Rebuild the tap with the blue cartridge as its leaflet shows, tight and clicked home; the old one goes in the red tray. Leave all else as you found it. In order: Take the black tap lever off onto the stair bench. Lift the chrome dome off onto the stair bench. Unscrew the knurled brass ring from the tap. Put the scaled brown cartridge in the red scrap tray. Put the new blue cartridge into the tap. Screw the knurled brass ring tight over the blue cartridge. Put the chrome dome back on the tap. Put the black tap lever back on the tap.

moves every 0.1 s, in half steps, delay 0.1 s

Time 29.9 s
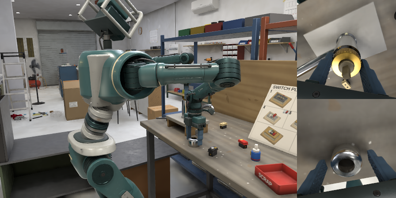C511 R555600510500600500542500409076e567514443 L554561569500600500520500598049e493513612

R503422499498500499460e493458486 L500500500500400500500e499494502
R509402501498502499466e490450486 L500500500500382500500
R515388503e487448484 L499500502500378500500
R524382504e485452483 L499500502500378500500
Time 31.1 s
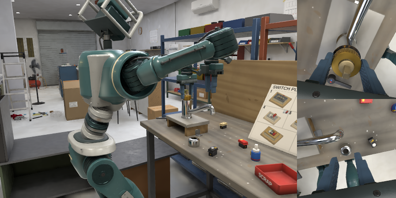C511 R574541514500600500541500409030e561490440 L555560569500600500420501440049e492511612

L497500501499378502500
L497500501499378502500
L497500501499378502500e496494502
R500500500 L497500501499378502500
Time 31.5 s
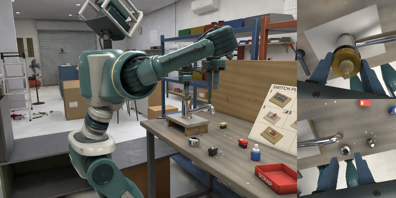C511 R575538514500600500541500409030e561489441 L555560569500600501496501400049e492510611

L497500501497378501500
L497500501498378499500e495492504
L497500501498378499500
L498500499498378499500
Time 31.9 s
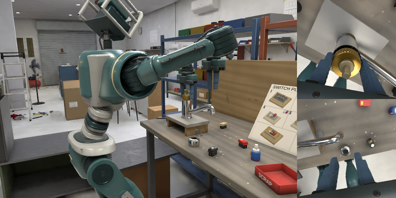C511 R575538514500600500541500409030e561489441 L555560570500600501575501434049e492509611

L498498499498380499500
L498498499498380499500e496490502
L498498499498382499500
L498498499498402499500
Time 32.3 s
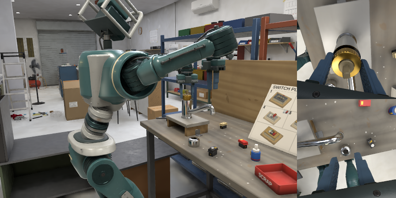C511 R575538514500600500541500409030e561490441 L554560570500600500599500516049e492507611

L498498499500430500511
L500500500500462500500
L500500500498486499500
hold
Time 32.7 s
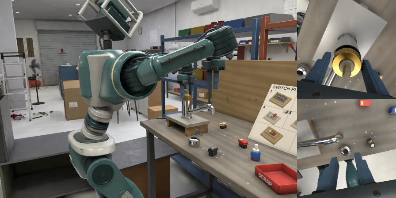C511 R575538514500600500541500409030e561489441 L554560569500600500576500564060e492507611

L500500500500500500500
hold
hold
hold
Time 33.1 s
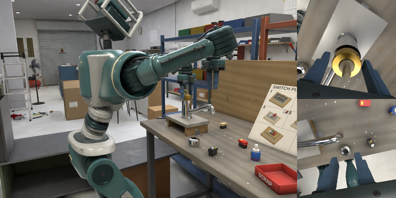C511 R575538514500600500541500409030e561490441 L554560569500600500576500565060e492507611

hold
hold
hold
R498500499
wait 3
L500500500500528500500
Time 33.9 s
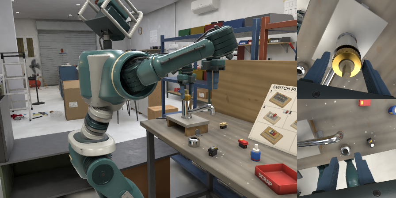C511 R575538514500600500541500409030e561490441 L554560569500600500576500565060e492507611

L500500500500558500500
L500500500500586500500e500500500
L500500500500604500500
L500500500500612500500
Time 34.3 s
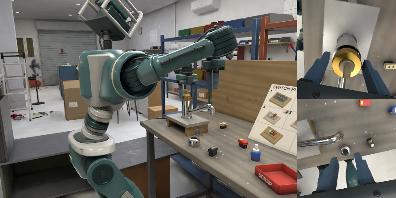C511 R575538514500600500541500409030e561489441 L554560570500600500597500524060e492507611

L500500500500614500500
L500500500500614500500e500502500
L500500500500614500500
L500500500500614500500
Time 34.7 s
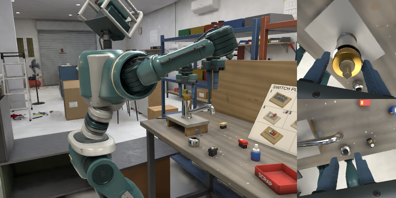C511 R575538514500600500541500409030e561490441 L554560569500600500583500444060e492509611

L500500500500614500500e499506502
L500500500500614500500
L500500500500614500500e500500500
L500502500500614500500
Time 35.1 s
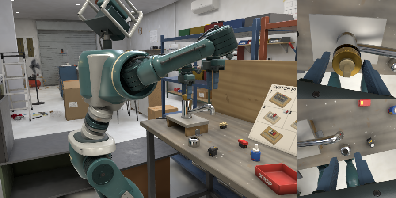C511 R575538514500600500541500409030e561489441 L554560569500600500515500401060e492510612

L500500500500614500500
L500500500500614500500
L500498500500614500500e500502500
L500500500500614500500
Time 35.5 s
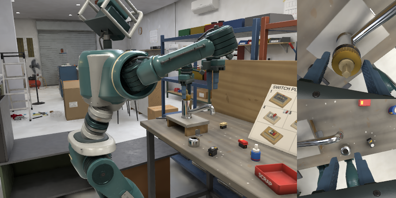C511 R575538514500600500541500409030e561489441 L554560569500600500437500423060e492511612

L500500500500614500500e500500500
L500502500500614500500
L500500500500614500500
L500500500500614500500e500502500
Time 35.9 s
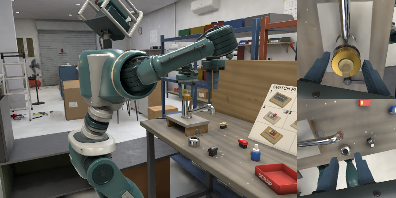C511 R575538514500600500541500409030e561489441 L554560569500600500400500495060e492511612

L500500500500614500500
L500500500500616500500
L500500500498616499500e500498500
L500500500498614499500
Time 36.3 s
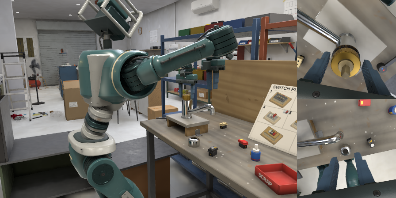C511 R575538514500600500541500409030e561489441 L554560569500600500430500571060e493512611

L500498500501614498500
L500500500501614498500
L500500500500610500500e500498500
L500500500500590500500
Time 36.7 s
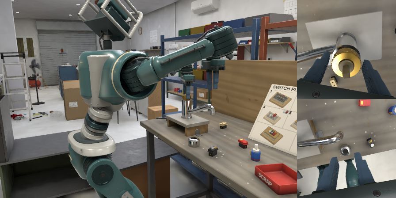C511 R575538514500600500541500409030e561490441 L554560569500600500505500600060e492513612

L500500500500566500460
L500502500500536500460
L502500501500514500460
L500500500500502500490
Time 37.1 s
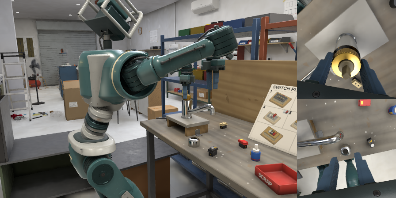C511 R575538514500600500541500409030e561489441 L554560570500600500544500590049e492513612

L500500500500500500490
L500500500500500500490
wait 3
L500500500500472500500
L500500500500440500500
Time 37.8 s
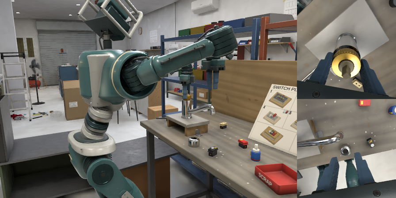C511 R575538514500600500541500409030e561489441 L554560569500600500545500589049e492513612

L500500500500414500500e500498500
L500500500500396500500
L502500501500388500500e501492498
L502500501500386500500
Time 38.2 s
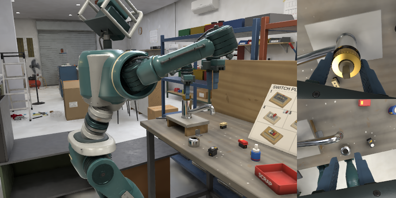C511 R575538514500600500541500409030e561489441 L554560569500600500489500599049e493513612

L502500501500384500500
L501500503500384500500
L501500503500386500500e500494500
L501500503500386500500
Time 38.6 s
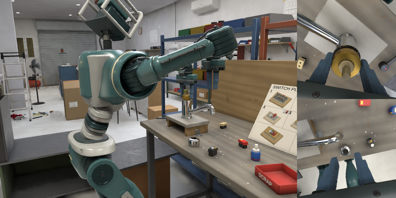C511 R575538514500600500541500409030e561490441 L554560569500600500419500559049e493512611

L501500503500386500500
L498500503500384500500
L498500503500384500500e495492504
L498500503500386500500
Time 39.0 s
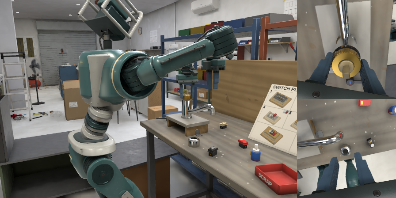C511 R575538514500600500541500409030e561489441 L555560569500600500402500479049e493512611

L498500503500386500500
L498500503500386500500
L496500502500386500500e500492500
L496500502499384502500
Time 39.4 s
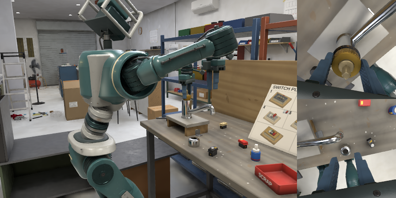C511 R575538514500600500541500409030e561489441 L555560569500600500449500414049e492511611

L496500502499384502500
L494500501499386502500
L496500499499386502500e496492502
L496498499499386502500
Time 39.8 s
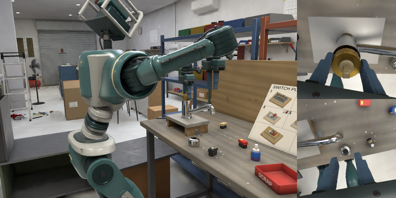C511 R575538514500600500541500409030e561489441 L555560569501600501530500405049e492510612

L496498499499386502500
L497498498497386501500
L497498498497386501500e496492502
L497498498500386500500
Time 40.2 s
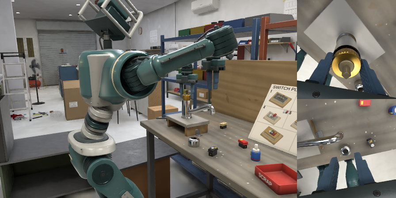C511 R575538514500600500541500409030e561489441 L555560570500600501591500458049e492509611

L498498499500386500500
L498498499500390500500
L499498497500408500500e497492501
L499500497500432500511
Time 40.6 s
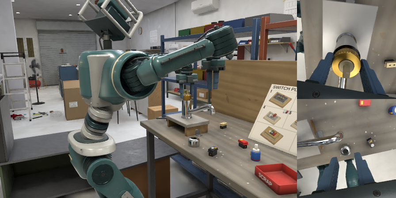C511 R575538514500600500541500409030e561490441 L554560570500600501592500538049e492507611

L499500497500464500500
L501500498500488500500
L500500500500498500500
hold
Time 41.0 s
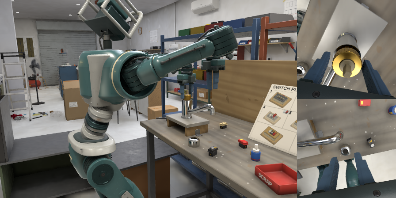C511 R575538514500600500541500409030e561489441 L554560569500600500576500565060e492506611

L499500502
hold
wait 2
L500500500500528500500
L500500500500558500500
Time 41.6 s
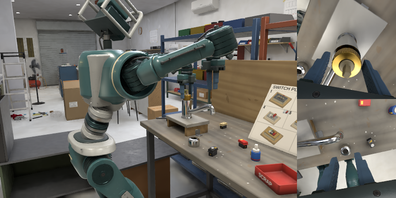C511 R575538514500600500541500409030e561489441 L554560569500600500576500565060e492506611

L500500500500586500500
L500500500500604500500e500502500
L500500500500612500500
L500500500500614500500
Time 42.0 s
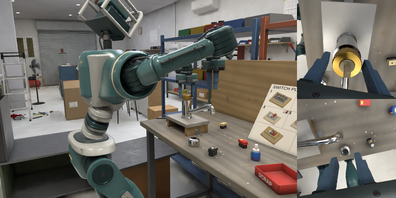C511 R575538514500600500541500409030e561490441 L554560569500600500599500514060e492508611

L500500500500614500500e499504502
L500500500500614500500
L500498500500614500500
L500500500500614500500e500504500
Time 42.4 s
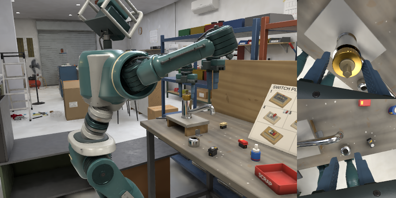C511 R575538514500600500541500409030e561489441 L554560569500600500577500436060e492509612

L500500500500614500500
L500500500500616500500
L500500500500616500500e500500500
L500502500500614500500
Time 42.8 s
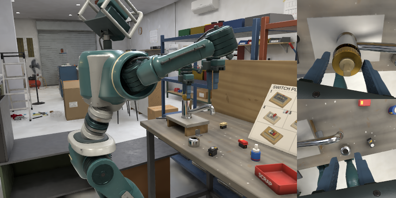C511 R575538514500600500541500409030e561490441 L554560569500600500504500400060e492510612

L500500500500614500500
L500500500500614500500
L502500501501614498500e500500500
L500500500500614500500
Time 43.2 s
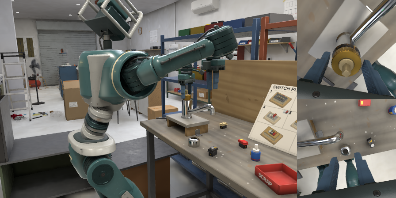C511 R575538514500600500541500409030e561490441 L554560569500600500428500430060e492511612

L500500500500614500500
L500500500500614500500
L500500500500614500500e500500500
L500500500500614500500
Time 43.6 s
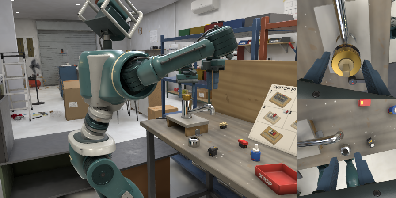C511 R575538514500600500541500409030e561490441 L554560570500600500400500506060e492512612

L500500500501614498500
L500502500501614498500e500500500
L500500500500614500500
L500498500500614500500
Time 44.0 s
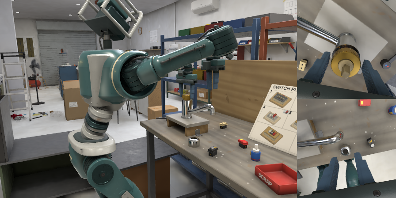C511 R575538514500600500541500409030e561490441 L554560569500600500437500578060e492512612

L500500500500616500500
L500500500500612500500e500500500
L500500500500592500500
L500500500500566500460
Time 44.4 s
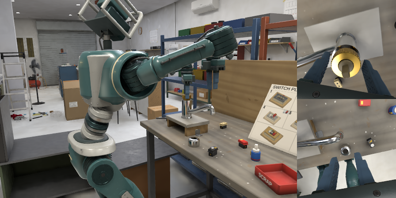C511 R575538514500600500541500409030e561490441 L554560570500600500515500599060e493513612

L500500500500536500460
L500500500500512500460
L500500500500502500490
L500500500500500500490
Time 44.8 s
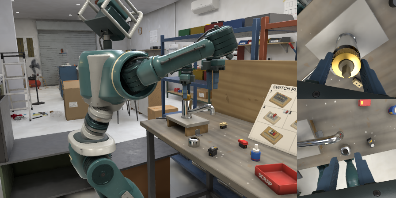C511 R575538514500600500541500409030e561490441 L554560569500600500545500589049e493513612

L500500500500500500490
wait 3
L500500500500472500500
L500500500500440500500
L500500500500414500500e500496500
